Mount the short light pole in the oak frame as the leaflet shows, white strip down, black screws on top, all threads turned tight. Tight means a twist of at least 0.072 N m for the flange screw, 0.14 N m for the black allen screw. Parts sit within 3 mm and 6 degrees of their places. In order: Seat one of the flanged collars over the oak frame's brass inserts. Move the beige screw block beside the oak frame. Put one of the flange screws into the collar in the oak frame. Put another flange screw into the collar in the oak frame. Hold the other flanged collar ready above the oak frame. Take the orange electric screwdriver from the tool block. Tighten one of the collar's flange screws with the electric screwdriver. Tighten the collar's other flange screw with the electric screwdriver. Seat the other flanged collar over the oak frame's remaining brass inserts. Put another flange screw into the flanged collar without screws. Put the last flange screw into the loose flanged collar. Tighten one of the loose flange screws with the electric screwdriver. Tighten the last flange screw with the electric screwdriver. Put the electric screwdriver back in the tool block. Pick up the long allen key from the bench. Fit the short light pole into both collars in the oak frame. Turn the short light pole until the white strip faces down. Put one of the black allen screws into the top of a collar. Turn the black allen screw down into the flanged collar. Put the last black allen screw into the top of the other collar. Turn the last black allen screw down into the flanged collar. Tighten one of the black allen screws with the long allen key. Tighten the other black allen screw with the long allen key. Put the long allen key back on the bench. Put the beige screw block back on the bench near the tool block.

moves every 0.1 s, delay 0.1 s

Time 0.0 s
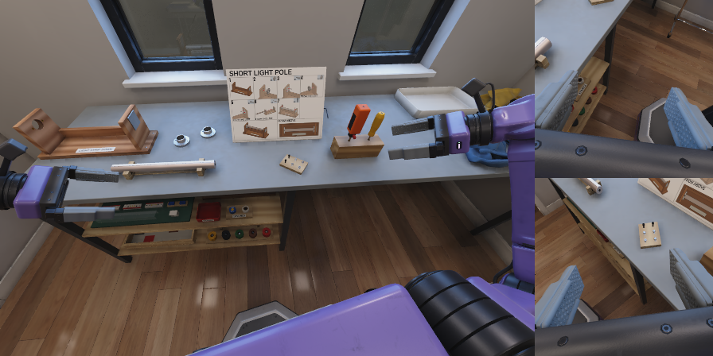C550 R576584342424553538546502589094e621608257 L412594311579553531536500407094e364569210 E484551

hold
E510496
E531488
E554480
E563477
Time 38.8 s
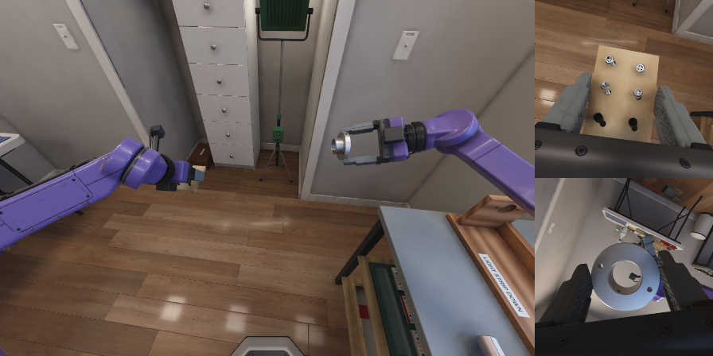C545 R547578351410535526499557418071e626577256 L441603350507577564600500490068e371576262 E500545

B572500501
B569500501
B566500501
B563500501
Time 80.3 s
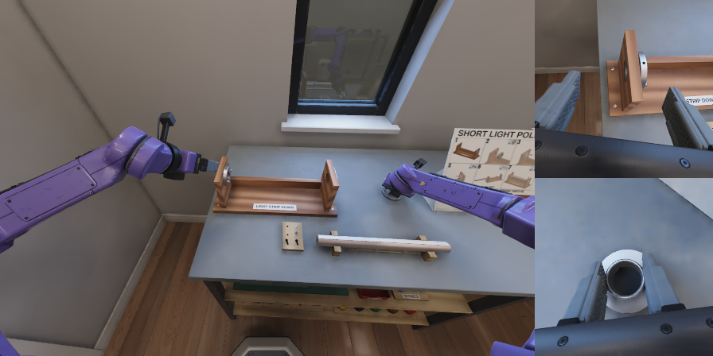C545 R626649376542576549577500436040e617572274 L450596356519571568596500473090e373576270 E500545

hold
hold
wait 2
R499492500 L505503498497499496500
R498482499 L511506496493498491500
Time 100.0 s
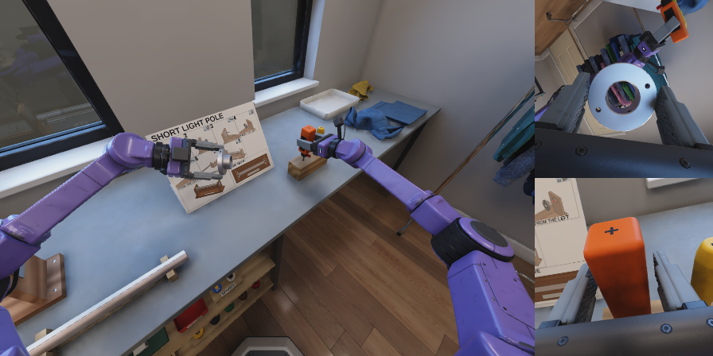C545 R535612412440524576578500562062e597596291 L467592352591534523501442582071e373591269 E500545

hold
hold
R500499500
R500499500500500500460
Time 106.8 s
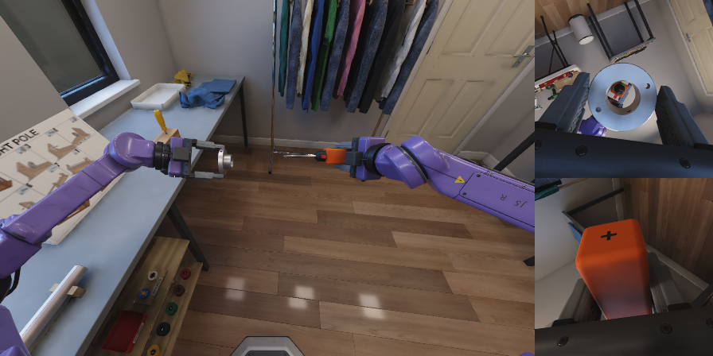C545 R549590357476555580499582443046e625567259 L467592352591534523501442582071e373591270 E500545

L498501501 B491501499
B482501499
B473501500
B463501502
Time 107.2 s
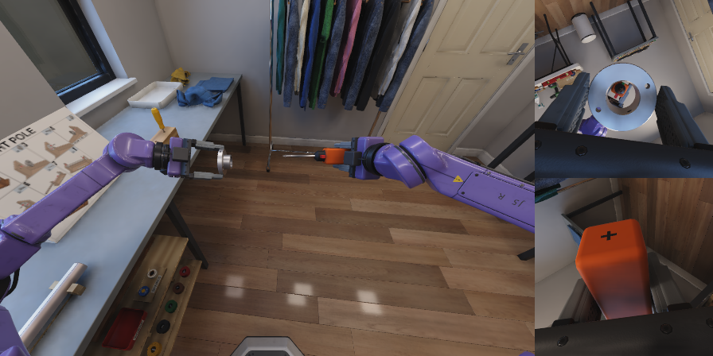C545 R549591356476556579499581442046e625567259 L467592351591534523501443582071e373591269 E500545

B455500504
B448500504
B443500503
B438500502
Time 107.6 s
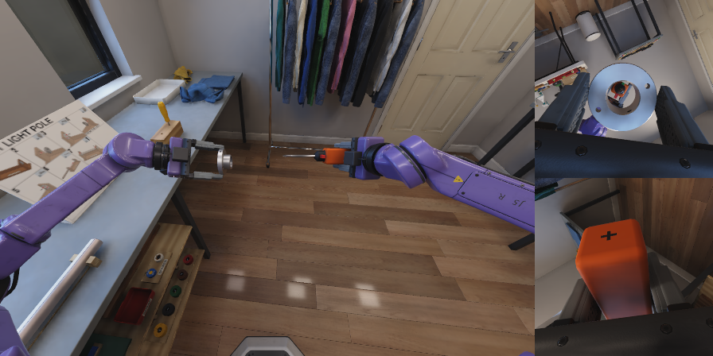C545 R549590357476556579499582442046e625567261 L467592352591534523501442582071e373591272 E500545

B434500502
B430500502
R500498498500499500500 B429500502
B429500502
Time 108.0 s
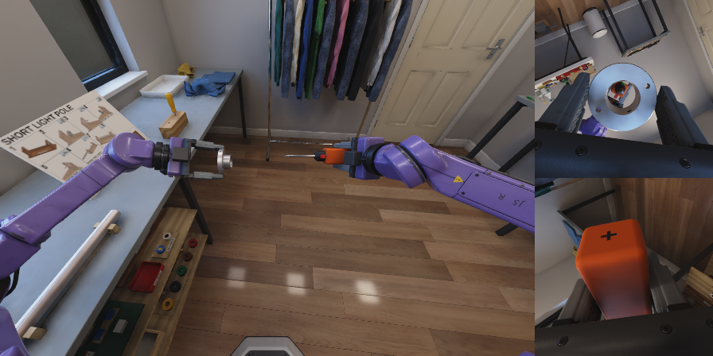C545 R549590357476556579499582442046e625567262 L467592352591534523501442582071e373591273 E500545

B430499501
B432499501
B436499500
R499499500 B441500499
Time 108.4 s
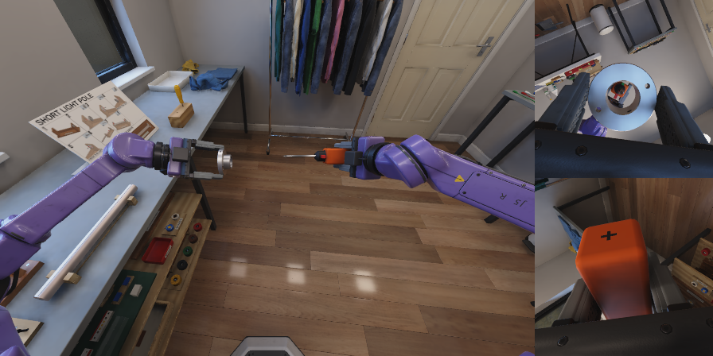C545 R549590357475556579499582442046e625567262 L467592352591534523501442582071e373591273 E500545

B446500499
B453500499
B461499500
B470499500
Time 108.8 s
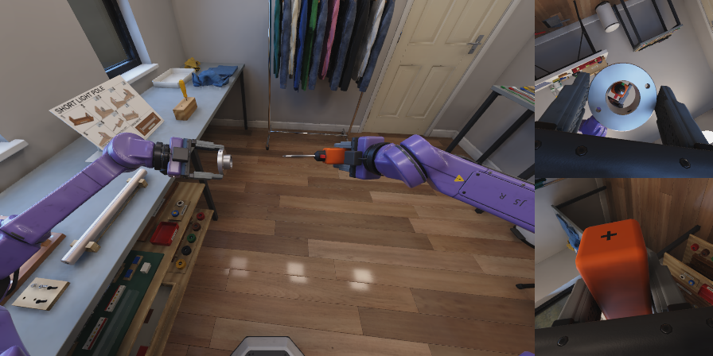C545 R549590357475556579499582442046e625567261 L467592352591534523501442582071e373591272 E500545

B478500499
B487500497
B496500499
B502500504
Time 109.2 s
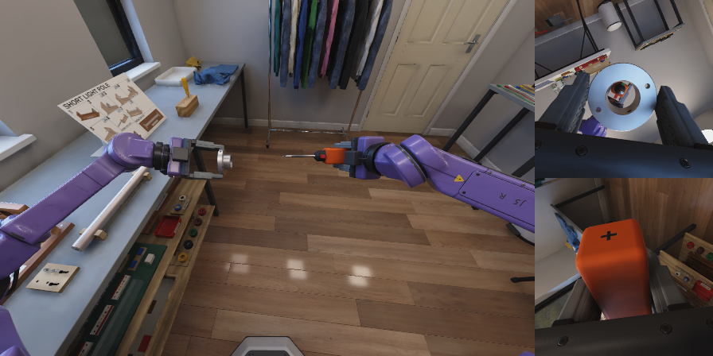C545 R549590357475556579500582442046e625567259 L467592352591534523501442582071e373591270 E500545

B505500511
B507500520
B510500528
L498499499 B513500534
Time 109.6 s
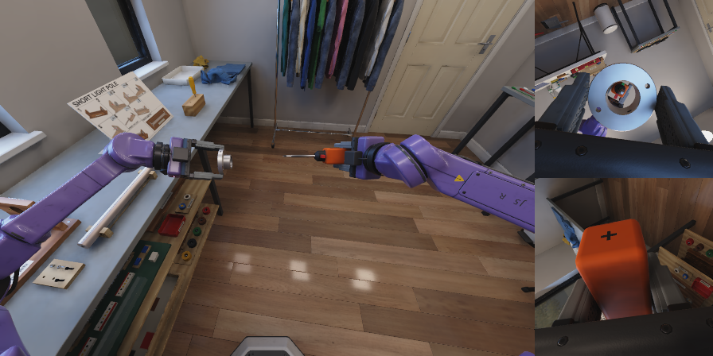C545 R549590357475556579499582442046e625567256 L467592352591534523501442582071e374591270 E500545

R499499500 B515500541
R499500501 B517500548
R498499500 B519501554
B522501560
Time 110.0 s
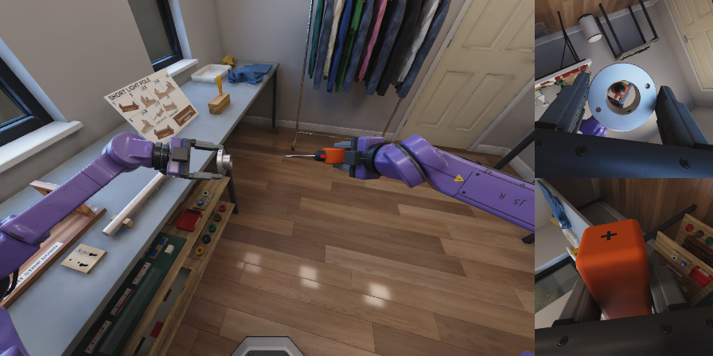C545 R548590357475556579499582442046e626567255 L467592352591534523501442582071e374591271 E500545

L498499499 B523501564
B525501569
B527501574
R499499499 B528502578
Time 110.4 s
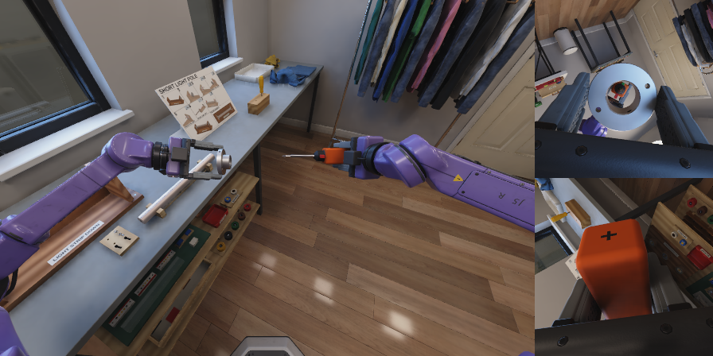C545 R548590357475556579499582442046e626567253 L466592352591534523501442582071e374591271 E500545

B529502581
B530502583
B531502584
B531502587
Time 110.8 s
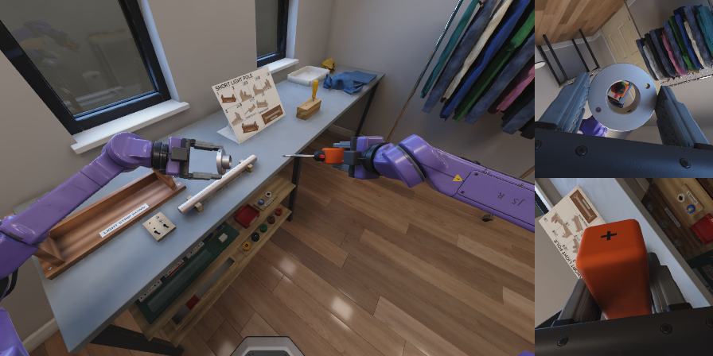C545 R548590357475556579500582442046e626567253 L466592352591534523501442582071e375591271 E500545

B531503588
B531503587
B531503585
R499498499 B530503582
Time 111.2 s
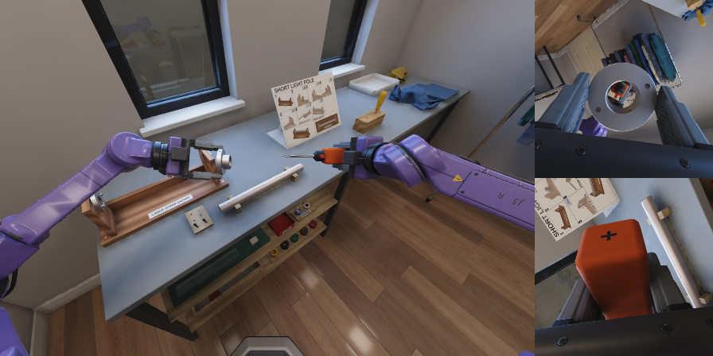C545 R548590357475556579500582442046e626567253 L466592352591534523501442582071e375591271 E500545

B529503581
B528503577
B527502573
B526502569
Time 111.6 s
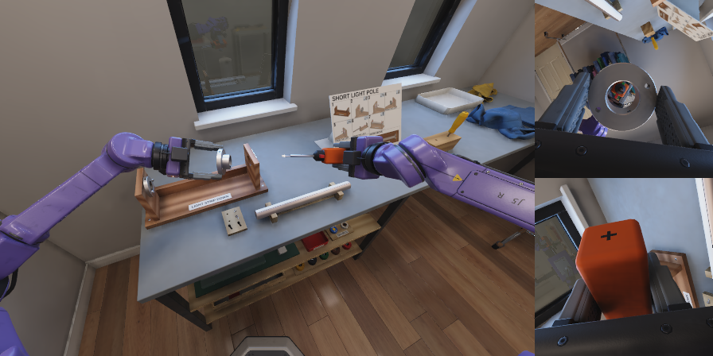C545 R548590357475556579500582442046e626567253 L466592352591534523501442582071e374591271 E500545

B524502566
R501499499 B523502562
B520502556
B518502549
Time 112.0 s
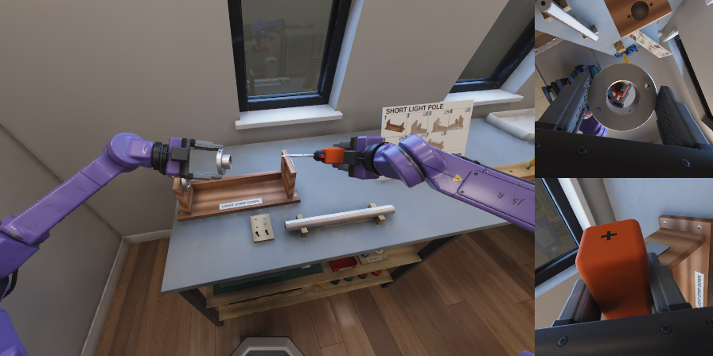C545 R548590357475556579500582442046e626567255 L466592352591534523501442582071e374591270 E500545

L501499499 B516501543
R501498497 B514501536
B511501531
B508501524
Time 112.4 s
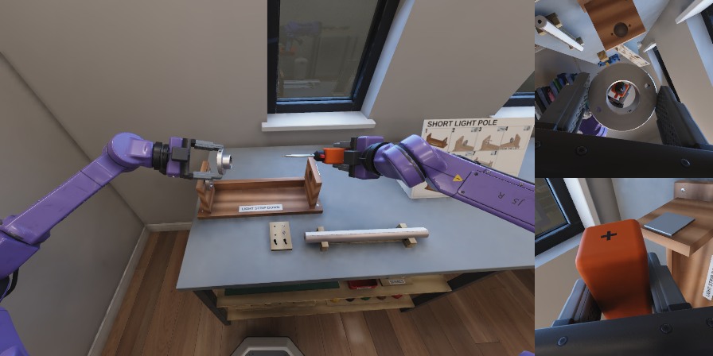C545 R548590357475556579500582442046e626567256 L467592352591534523501442582071e374591270 E500545

B505501517
R501498498 L501499498 B503501509
L502499499
R502499499
